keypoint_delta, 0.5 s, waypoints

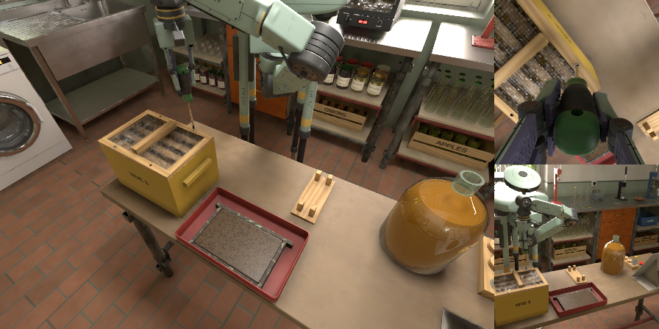R -175 318 649, 0 100 -1, 94 0 33, 31. Base. Camera 686, -1 71 71, 100 1 0

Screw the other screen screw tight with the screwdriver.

R501504499518500537479500464 B500500500
